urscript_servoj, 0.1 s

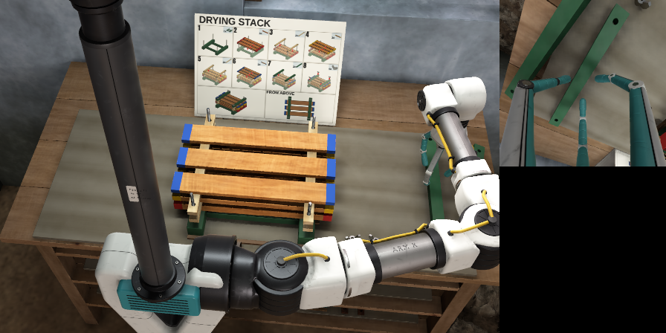R joints 94 76 -91 90 89 -89 -77, 539 -590 60, -1 0 -100, 0 100 0, 57, tips 0 -35 200, 30 17 200, -30 17 199. Torso joints 282. Base. Camera -392 -212 1302, 59 7 -81, 10 -99 -1
servoj([1.6483, 1.3346, -1.5859, 1.5656, 1.5593, -1.5460, -1.3385])
rq_move(172)
set_thumb([0.000, -0.035, 0.200])
set_index([0.030, 0.017, 0.200])
set_middle([-0.030, 0.017, 0.199])
set_torso([0.282])
set_base([0.000, 0.000, 0.0000])

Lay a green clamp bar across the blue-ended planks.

servoj([1.6455, 1.3362, -1.5911, 1.5687, 1.5572, -1.5362, -1.3384])
rq_move(171)
set_middle([-0.030, 0.017, 0.200])
set_base([0.000, 0.000, -0.0001])
